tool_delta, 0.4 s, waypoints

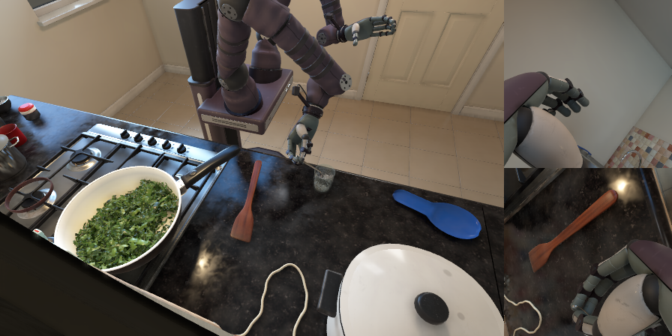R 101 571 550, -7 15 -99, -55 82 16, 0, tips 14 36 139, 23 47 140, 6 48 140, -9 36 58, -23 36 52. L 407 407 997, 9 -9 -99, -90 41 -12, 114, tips 15 24 137, 21 -109 141, 4 -109 141, -13 -110 136, -28 -111 118. Camera 1587, -5 74 67, 100 7 0

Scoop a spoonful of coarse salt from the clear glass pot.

R507518497510501530500t502518493i498493497m499490495r500500500l500500500 L500500500500500500500
